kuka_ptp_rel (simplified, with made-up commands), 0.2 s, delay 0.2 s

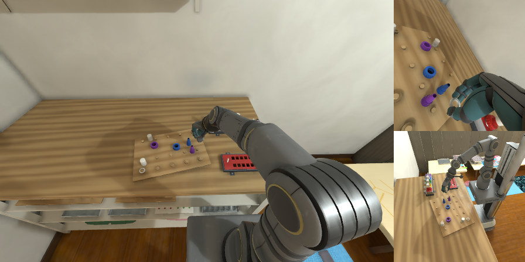R joints 9 -2 21 119 26 30 -38, 453 138 95, 0 0 -100, 85 53 0, 17, tips 12 24 104, 20 53 105, 5 55 106. Torso joints 449. Base. Camera 20 157 583, 70 -2 -72, -3 -100 0

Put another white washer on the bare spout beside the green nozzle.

PTP_REL {A1 3.12, A2 4.36, A3 -2.84, A4 -6.58, A5 0.94, A6 3.98, A7 -3.98}
GRIP(2.0)
